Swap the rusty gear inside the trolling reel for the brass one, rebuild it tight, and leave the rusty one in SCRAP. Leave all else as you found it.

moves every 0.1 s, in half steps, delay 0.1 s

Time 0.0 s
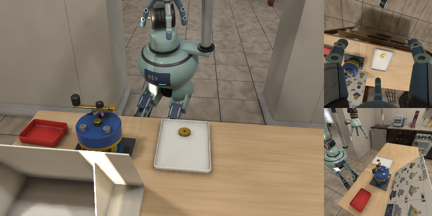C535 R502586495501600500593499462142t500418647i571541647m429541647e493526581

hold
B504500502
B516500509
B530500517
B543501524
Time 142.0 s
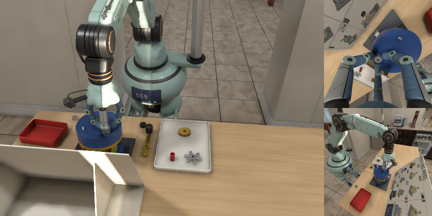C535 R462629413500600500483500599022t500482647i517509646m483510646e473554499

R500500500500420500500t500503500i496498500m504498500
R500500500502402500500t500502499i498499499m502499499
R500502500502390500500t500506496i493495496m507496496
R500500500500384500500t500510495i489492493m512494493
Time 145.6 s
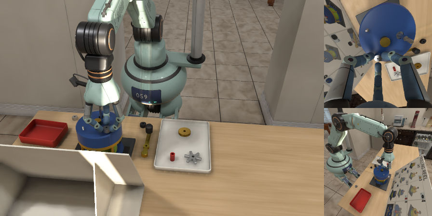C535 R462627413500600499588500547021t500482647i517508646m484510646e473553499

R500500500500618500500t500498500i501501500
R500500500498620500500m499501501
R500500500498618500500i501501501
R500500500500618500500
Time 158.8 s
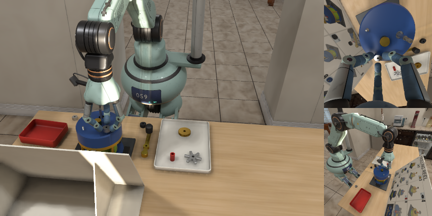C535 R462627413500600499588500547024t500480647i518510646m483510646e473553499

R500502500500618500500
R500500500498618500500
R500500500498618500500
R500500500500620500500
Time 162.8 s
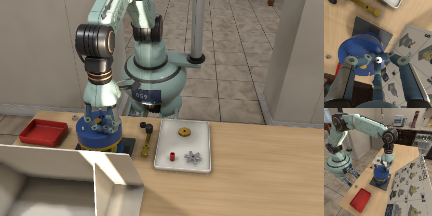C535 R462628414500600500492500400015t500485646i514508646m486507646e472553499

R502498500500382500500
R502498500500382500500
R502498500500380500500
R500500500502382500500
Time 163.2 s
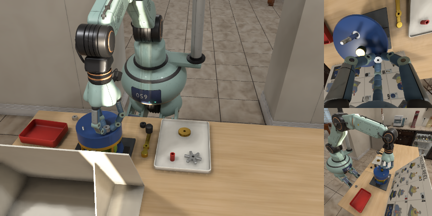C535 R462628413500600500573500432015t500485646i514508646m487507646e472553499

R500498500502384502500
R502498500500382502500
R502500502500382500500m514496493
R500500502502380500500
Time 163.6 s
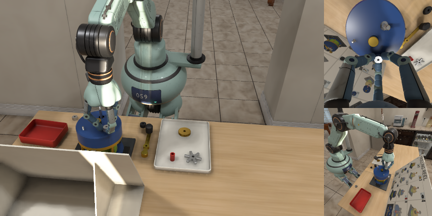C535 R462628413500600500599500514015t500485646i515508646m488508645e473553499

R500498502502380500500m512495494
R500496502502382500500
R498496500500390500500
R498498500500430500500
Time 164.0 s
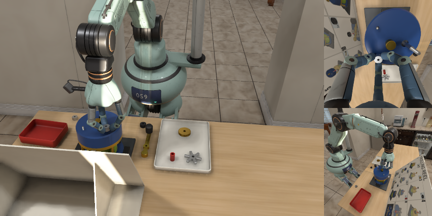C535 R462628413500600500551500586015t500485646i515508647m488508645e473553499

hold
R500500500t500508496i487493493m510496495
Rt500507497i489494495m507497497
R500498500500500500500
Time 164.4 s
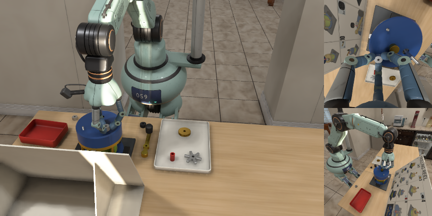C535 R462628413500600500533500594015t500485646i515508647m488508645e473553499

R500484500i488493494
R500468500
R500454500
R502448502
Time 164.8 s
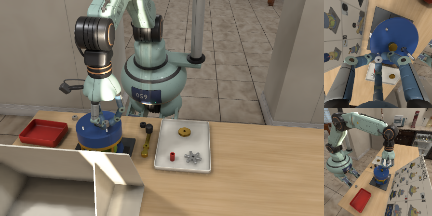C535 R462624413500600500533500594016t500485646i515508647m488508646e473553499

R520454508500506500500
R543466517500512500500
R572480529500514500500
R592496536500518500500
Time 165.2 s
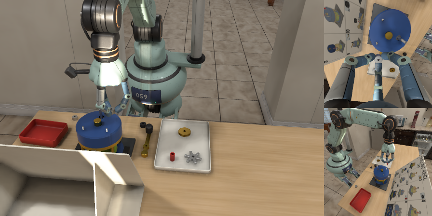C535 R469614416500600500538500592016t500485646i515508647m488508646e475550502

R603508540500520500500
R606520541500520500500
R602534540500518498500t501507497i486493493m508496497
R595550538500520498500t501506497i487493493m507496497
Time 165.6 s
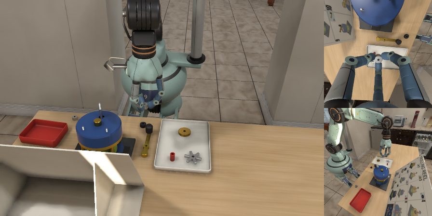C535 R491617425499600499552501586016t500485646i515508647m488508646e483542510

R581566533502520500500t501507497i486492493m509496496
R572584529502520500500t501509496i485491492m511495495
R554596521500518498500t501508497i486492493m509496496
R538604516500518498500t501509496i485491492m511496495
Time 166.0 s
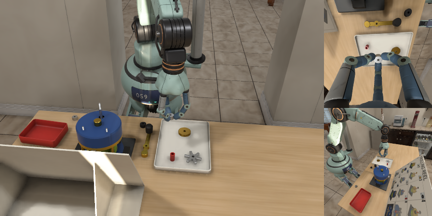C535 R509633432499600500564500577015t500485646i514508647m487508646e489541511

R523606509500516498500i484490491m512495494
R512598506500512498500t501510495
R502574502t501510495i485491491
R500548500500502500500t501510495
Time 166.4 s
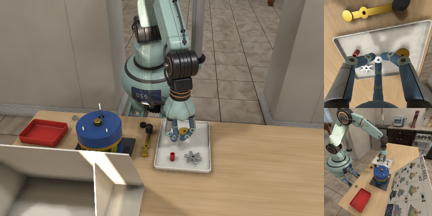C535 R513655434500600501572500570015t500485646i514508647m488508646e492546505

R500528500t501508496i487492492m509496495
R500518500t501506497i489493494m507497496
Rt501506497m507497497
Rt501506497
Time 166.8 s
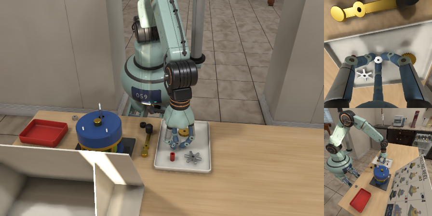C535 R513660433500600500572500569015t500485646i514508646m487508646e493549502

Rt501507497
Rt501508496i487492493m509496496
Rt501506497i490493495m507497497
Rt500502499i496498498m502499499
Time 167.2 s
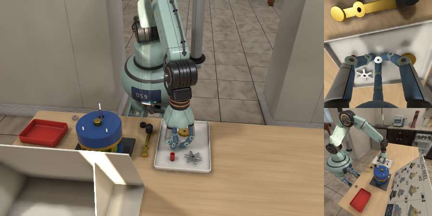C535 R513660433500600500572500569015t500485646i514508646m487508646e493549502

Rt500499500i501501500m499501500
Rt500497500i503502500m497502500
Rt500495500i504503500m496503500
Rt500493500i506503500m493504500
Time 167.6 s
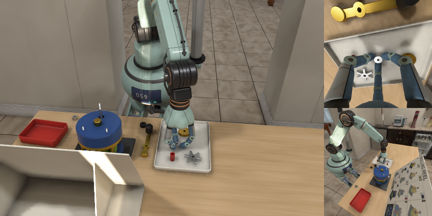C535 R513660433500600500572500569019t500483646i516509646m486509646e492549502

Rt500492501i507503501m492504501
Rt500493501i506503501m492504501
R500496500i505502501m494503501
R500472500i503502501m495502501
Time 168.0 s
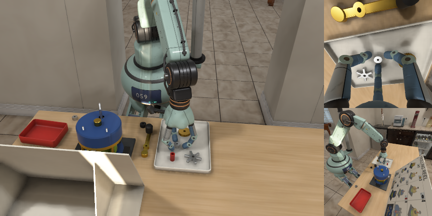C535 R513660433500600500572500569034t500474647i522512646m479513646e493549502

R500440500500502500500t500502499i497499499m502498499
R496404499498512500500t500508498i490495497m510494497
R491380498498524500500t500502499i497498499m503499499
R480370494500536500500t500505499i494496498m506497498
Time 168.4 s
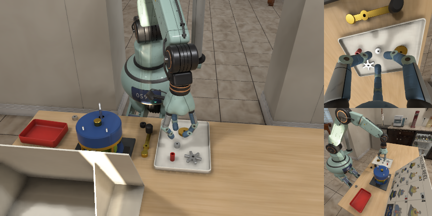C535 R512645433500600499576501565028t500477646i518511645m481511645e491545507

R468374493502546500500t500498501i503502501m497502501
R450380489502552500500
R435388484500556500500i504502502m497502502
R416404480500560500500i502501501
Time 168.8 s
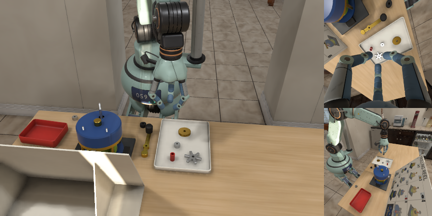C535 R504617431500600500594500534030t500477646i519512646m480512646e487538515

R399424478500562500500
R384442475500564502500
R377460475500566502500
R374480471500566500500
